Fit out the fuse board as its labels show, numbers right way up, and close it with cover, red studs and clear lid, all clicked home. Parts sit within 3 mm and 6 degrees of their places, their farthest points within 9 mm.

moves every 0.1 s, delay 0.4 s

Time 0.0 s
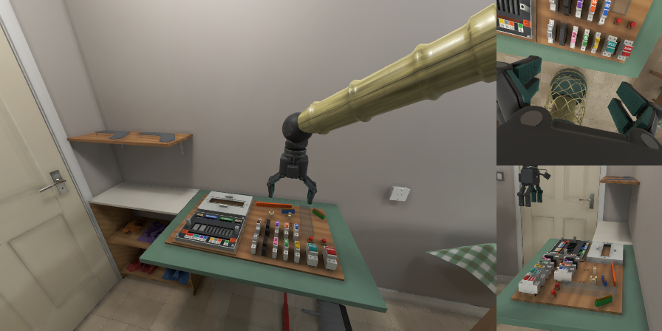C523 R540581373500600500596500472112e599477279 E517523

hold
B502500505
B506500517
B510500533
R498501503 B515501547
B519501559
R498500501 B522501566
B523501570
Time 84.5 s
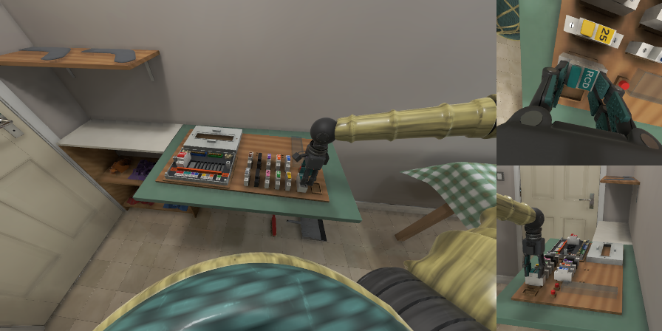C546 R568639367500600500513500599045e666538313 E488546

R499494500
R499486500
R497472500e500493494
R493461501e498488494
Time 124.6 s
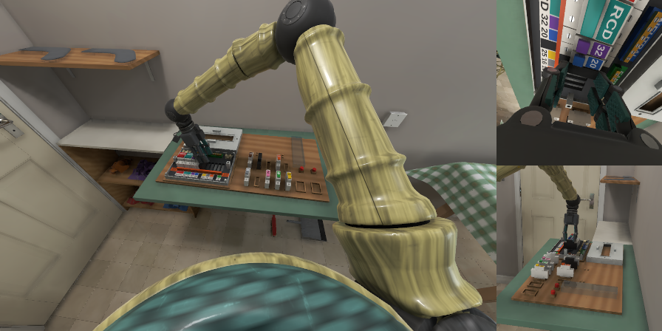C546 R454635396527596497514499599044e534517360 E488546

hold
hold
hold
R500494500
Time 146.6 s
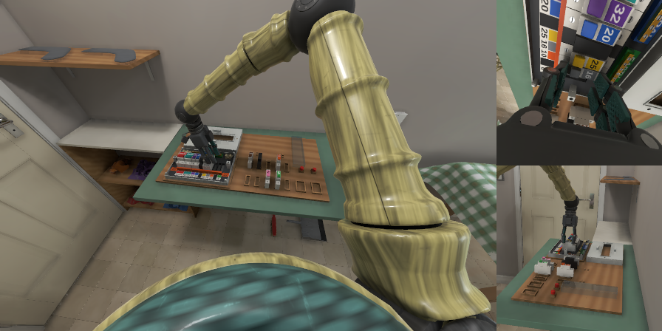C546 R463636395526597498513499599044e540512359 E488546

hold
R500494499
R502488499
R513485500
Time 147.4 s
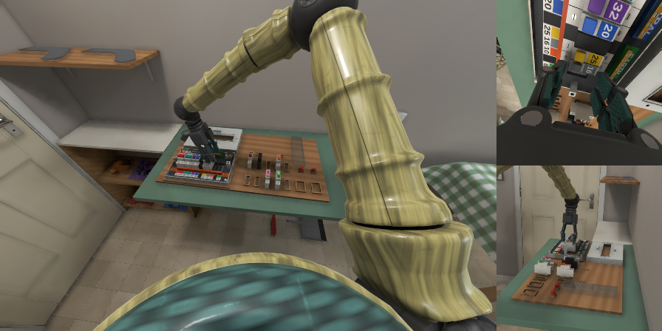C546 R464632394527596497513500599052e540511358 E488546

R555499501e545493494
R556500501e544493492
R556500501e544494490
R555499501e543496489
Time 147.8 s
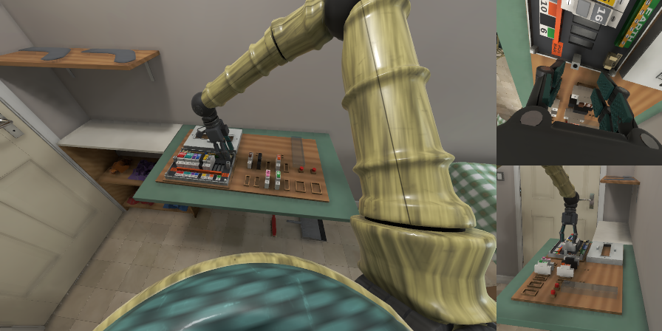C546 R483629395527596497513499599061e555506356 E488546

R555499501499500499500e543497488
R556499501e544498487
R555499501e543499486
R553499501e541499485
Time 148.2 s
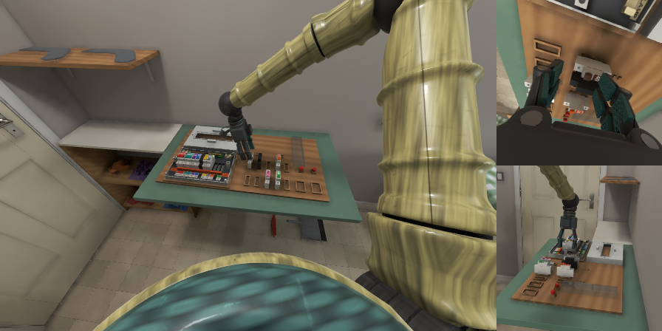C546 R507629396526596497513499599060e575502353 E488546

R548499500e536500485
R536499500e527501488
R524500501e517501492
R511500501e507501497
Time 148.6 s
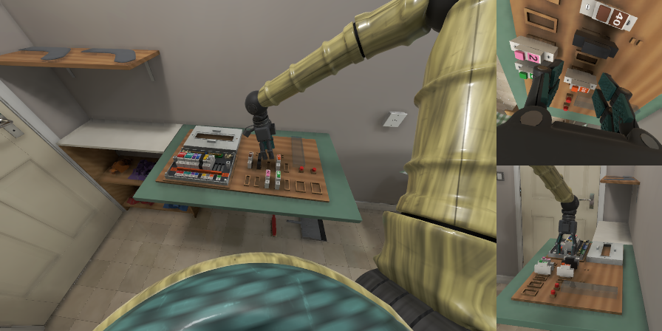C546 R531629397527596496513500599060e595502348 E488546

R503500500
hold
hold
R499500500
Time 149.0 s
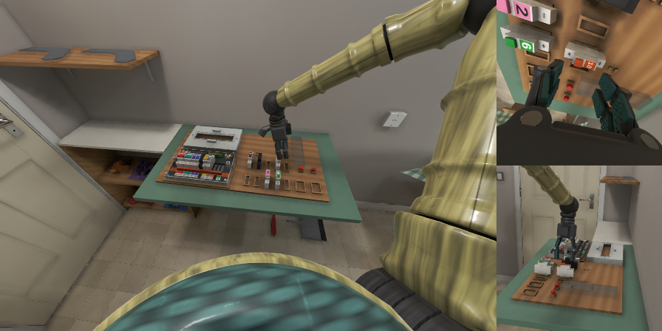C546 R545629397527596496513500599060e608502342 E488546

hold
hold
hold
R500503500
R500507501
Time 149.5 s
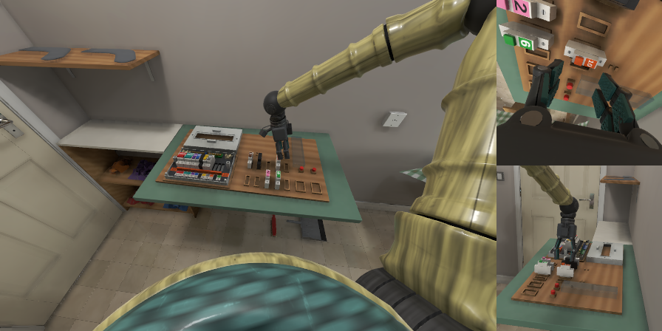C546 R545629397527596496513500599060e608502342 E488546

R500511501
R500514501
R500514500
R500511500
R500506500
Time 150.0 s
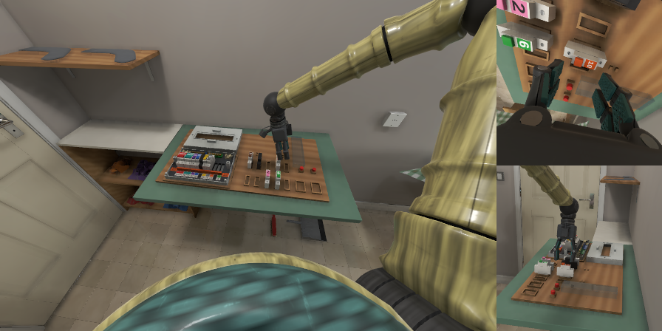C546 R546630398527596496513500599060e608503343 E488546

hold
R499501500
R499500500500501500460
R499500500500501500460
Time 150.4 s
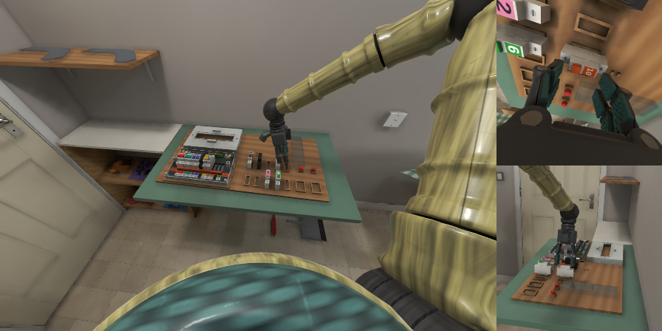C546 R546636398527596496513500599060e606505345 E488546

R500499499500500500460
R500500499500500500490e503502500
R500500500500500500490e502502501
R500500500500500500490e501501501
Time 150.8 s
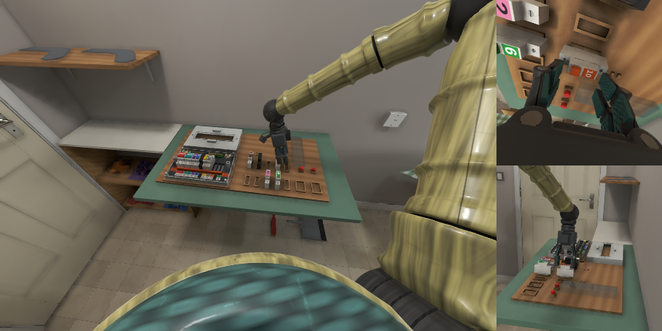C546 R546637398527596496513500599057e606505346 E488546

hold
hold
hold
hold
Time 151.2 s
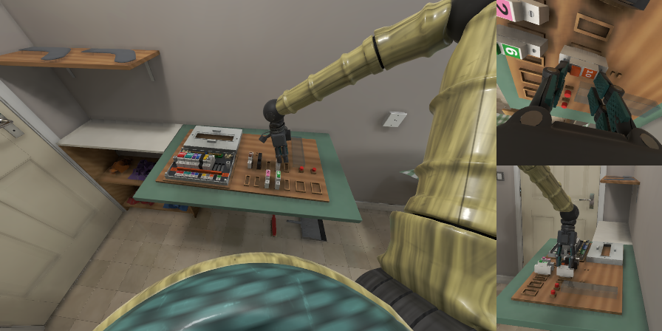C546 R546637398527596496514500599044e606506346 E488546

R499494500
R499487500
R498476500
R494466499e503487487
R483461499e496486489
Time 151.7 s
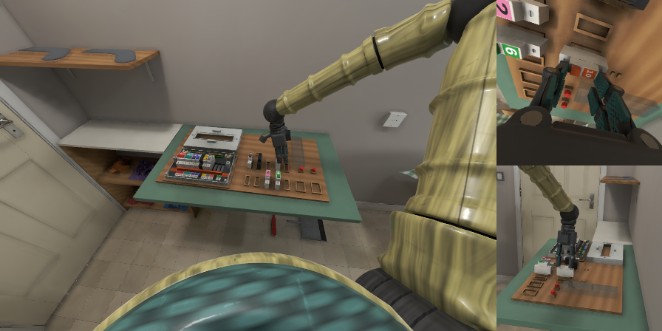C546 R546637398527596496514500599044e606506346 E488546

R472463498e485485494
R459473498e473487502
R452485497e465492509
R449494497e460496512
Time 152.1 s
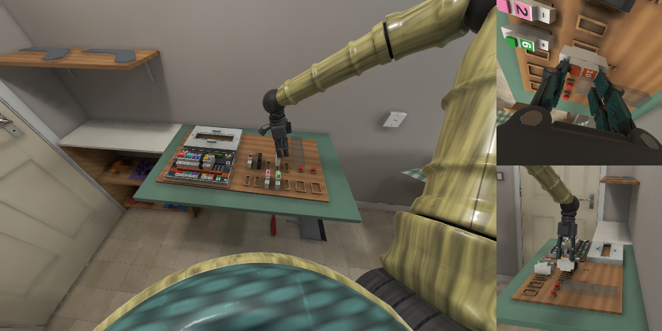C546 R544625398527596496514500599044e607501342 E488546

R448497497e460498512
R448498497e460500512
R448497498e460501511
R448498497e460502510
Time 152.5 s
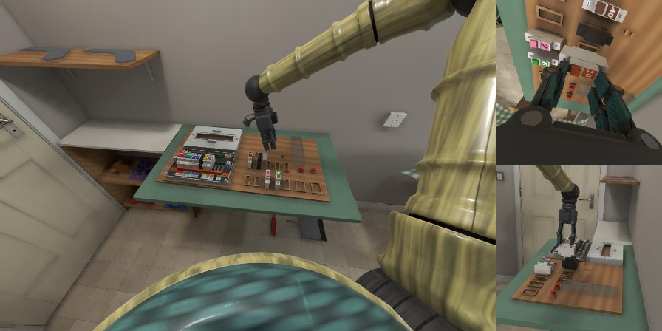C546 R526615396528596496514500599044e597496342 E488546

R448498497e459503509
R448498497e459504508
R450500497e460506507
R454508497e461510508
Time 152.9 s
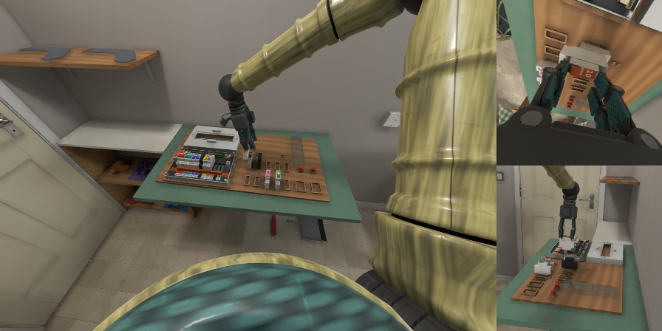C546 R504614395528596496514500599044e579496347 E488546

R461519498e465514510
R473527500e472516511
R484529501e480516511
R488526501e485515509
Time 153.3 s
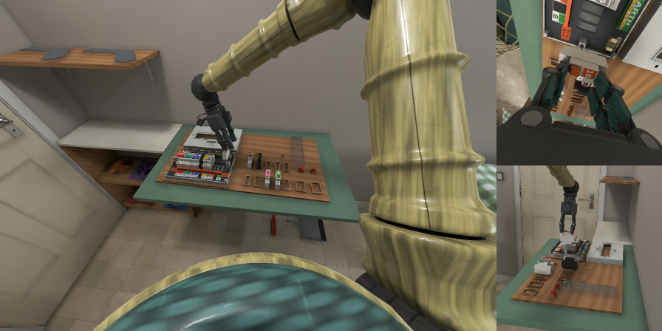C546 R482614394528596496514500599044e561497350 E488546

R489519502e487512507
R493512501e492508504
R498505500e497503502
R500502499e500501501
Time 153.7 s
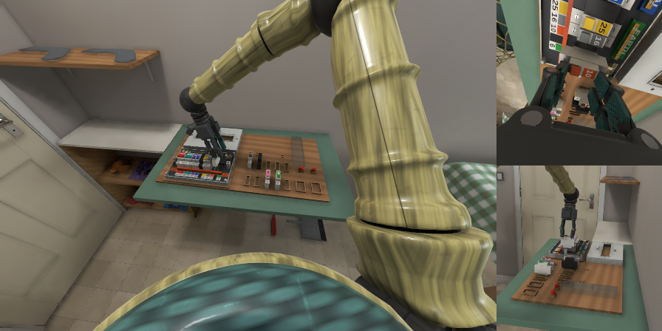C546 R471626393528596496514501599044e548504354 E488546

Re500501501
R500501500
hold
hold
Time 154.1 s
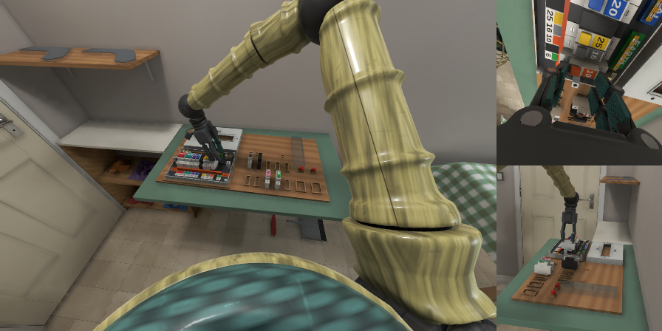C546 R468630394527596496514500599044e544508357 E488546

hold
R498500500501500500500
R497500501
R497501500
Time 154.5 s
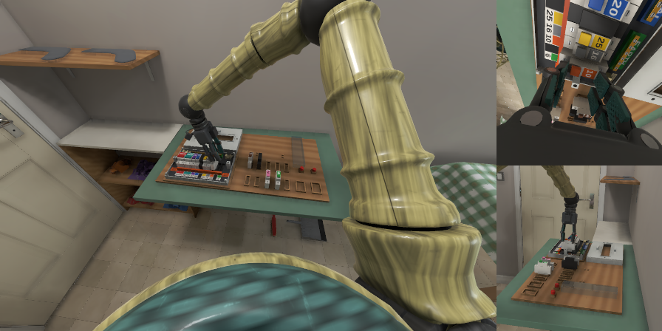C546 R468631394527596496514500599044e544508357 E488546

R499501500
R500502500
R500502500
R500504500
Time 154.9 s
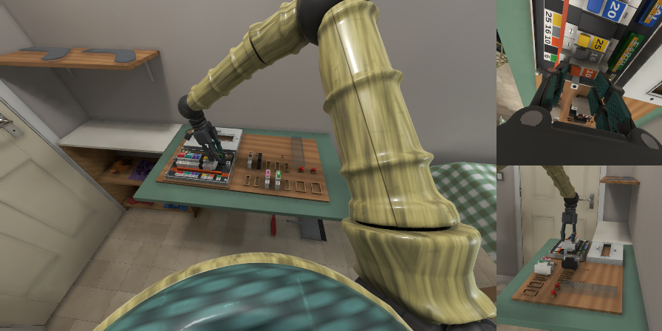C546 R468631394527596497514499599044e544508357 E488546

R500506500
R500506499
R499506500
R499503500
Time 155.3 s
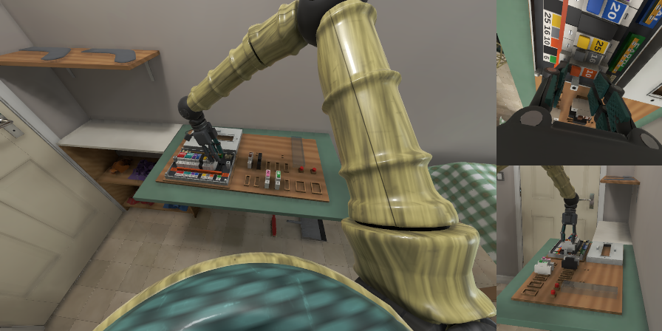C546 R468632394527596497514499599044e543508357 E488546

hold
hold
R500504500
R500509500
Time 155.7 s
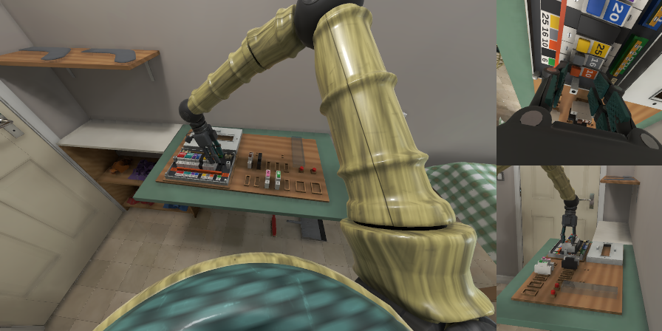C546 R467635394527596497514500599044e542510358 E488546

R500512500
R500516500
hold
R500515500
hold
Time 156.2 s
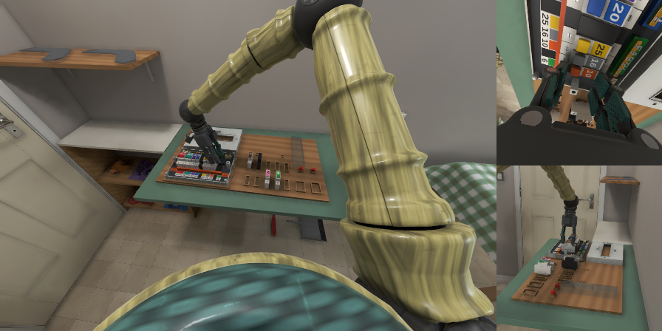C546 R467635395527596497514499599044e541510358 E488546

hold
R499509500
R499503500e500502501
R500500500
R500498500
hold
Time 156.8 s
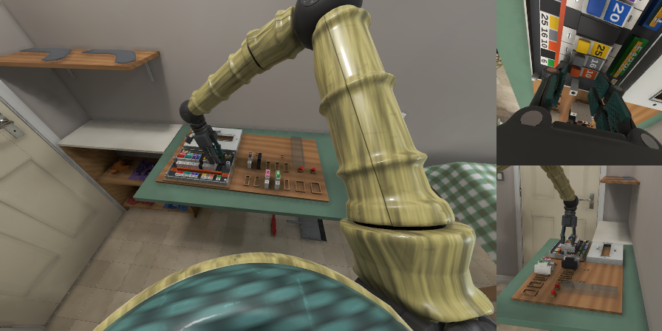C546 R467635395526596497513499599044e541510359 E488546

hold
R500498500500500499510
R500498500500500499508
hold
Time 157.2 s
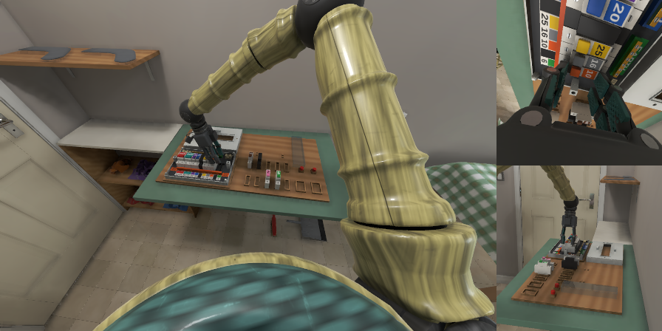C546 R468635394527596497514499599044e542510358 E488546

hold
hold
hold
R500494499
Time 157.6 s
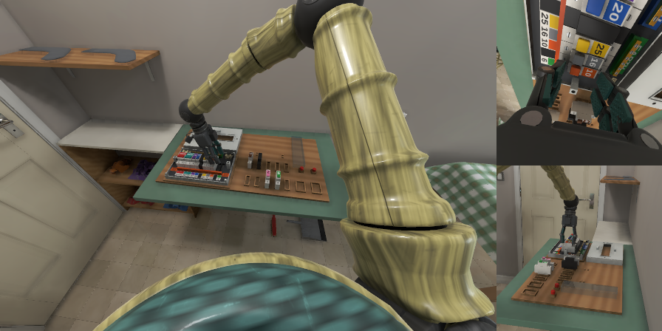C546 R468635394527596497514499599052e542510358 E488546

R502489500
R512485501
R525486502e525490496
R540492504e536491497
R549499505499500500508e541493498
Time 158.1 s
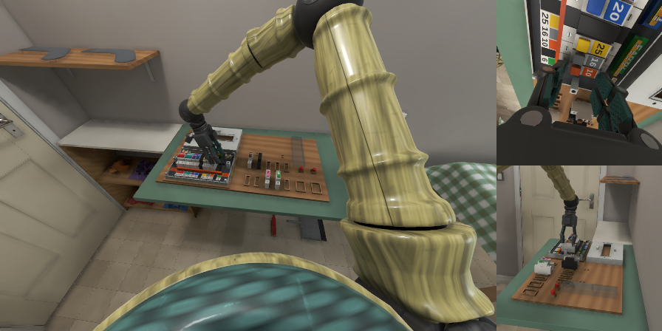C546 R468634394528596497514499599052e542509357 E488546

R553502505e542494497
R553501506e542495495
R553501505e542496493
R554501505e542497493
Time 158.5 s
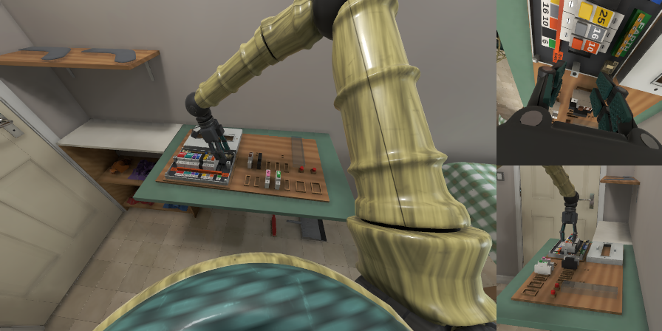C546 R478629395527596497513499599052e552505356 E488546

R551501505e539497492
R545501504e534498492
R534501503e526500494
R522500502
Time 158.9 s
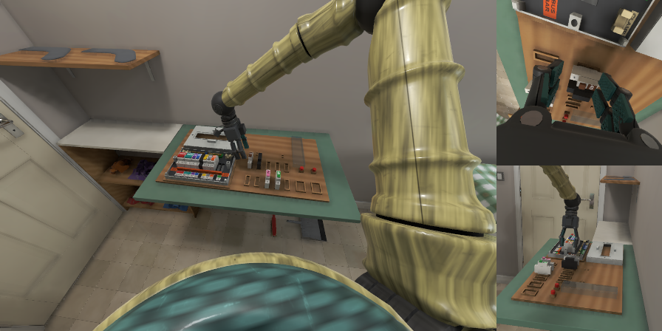C546 R501629398527596497513500599060e570503354 E488546

R511501501
hold
R499501500
hold
